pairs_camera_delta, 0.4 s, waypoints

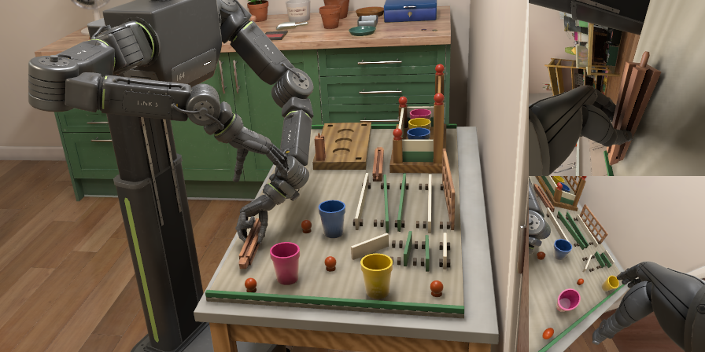R -10 -5 1401, 10 90 43, 98 -16 10, 81, tips 13 -10 103, 18 89 104, 3 90 105, -11 90 102, -24 88 86. L -33 163 1710, -9 98 -19, 96 3 -28, 21, tips 14 -19 106, 17 -53 106, 3 -53 107, -8 -34 55, -18 -33 50. Base. Camera 910, -10 -90 -43

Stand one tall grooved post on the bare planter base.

R: position x=+0 y=+0 z=+0 rotation rx=+0.0 ry=+0.0 rz=+0.1 | L: position x=-3 y=-38 z=-17 rotation rx=+0.4 ry=-0.6 rz=-0.5 grip=-15 thumb thumb_x=+0 thumb_y=-22 thumb_z=-6 index index_x=+0 index_y=+13 index_z=-5 middle middle_x=+1 middle_y=+12 middle_z=-6 ring ring_x=+0 ring_y=+0 ring_z=+0 little little_x=+0 little_y=+0 little_z=+0 | base forward=+0 left=+0 turn_left=+0.0
